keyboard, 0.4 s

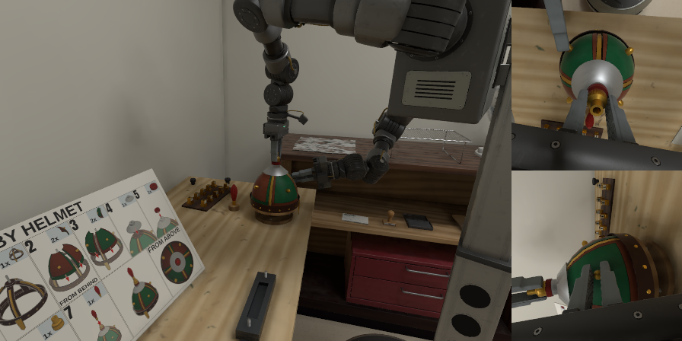R 152 390 1053, -96 26 14, 28 95 17, 11. L 74 298 1007, 0 100 0, -41 0 -91, 25. Base. Camera 524, 0 33 94, 100 -1 0

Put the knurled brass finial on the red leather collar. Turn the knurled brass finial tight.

R> x5 L> r1 q16 z13
